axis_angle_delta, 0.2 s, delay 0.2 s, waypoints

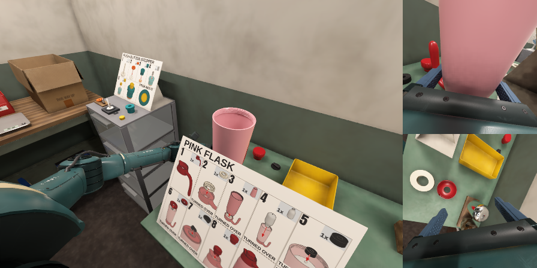R 415 -384 352, 28 23 -93, 87 34 35, 110. L 555 125 106, 22 -97 -7, -98 -22 -1, 106. Base. Head 24 36. Camera 109 35 562, 74 33 -59, 40 -91 0

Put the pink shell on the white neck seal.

right position: 0.0 0.0 0.0
left position: -0.3 -0.6 -1.8; rotation: -0.17 -0.08 0.98 0.7; gripper: 9.6
base: 0.0 0.0 0.0
